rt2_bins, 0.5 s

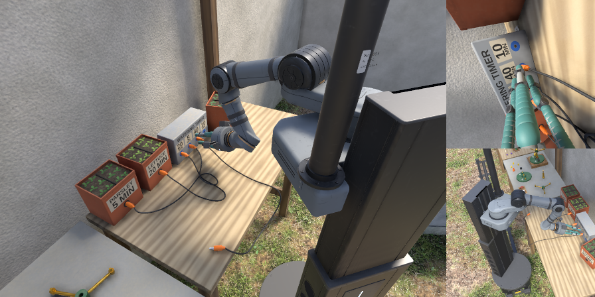R 574 319 871, 78 46 -42, -5 -63 -78, 28. Base. Camera -386 443 1590, 75 -17 -63, -26 -97 -4

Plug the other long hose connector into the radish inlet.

0 60 112 158 135 138 151 192 128 128 128
